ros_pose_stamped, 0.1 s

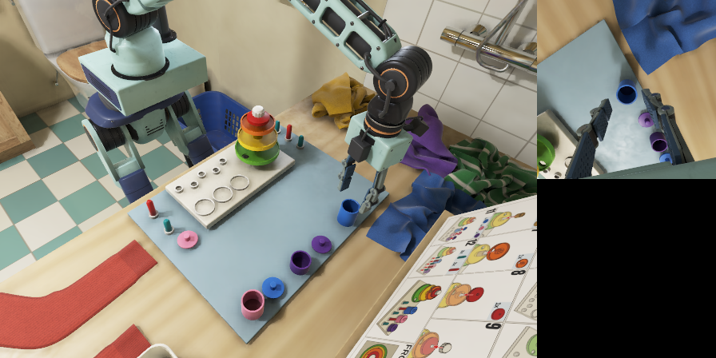R 665 117 106, -2 1 -100, 97 -23 -2, 57. Base. Camera 839 -351 634, -46 50 -74, 70 71 4
pose: {position: {x: 0.6653, y: 0.1166, z: 0.1057}, orientation: {x: -0.784, y: -0.621, z: 0.005, w: 0.008}}
gripper: {position: 0.0572}
base: {forward: 0.0000, left: 0.0000, turn_left: 0.000}

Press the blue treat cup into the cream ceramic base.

pose: {position: {x: 0.6662, y: 0.1169, z: 0.1042}, orientation: {x: -0.781, y: -0.624, z: -0.001, w: 0.002}}
base: {forward: -0.0002, left: -0.0001, turn_left: 0.000}
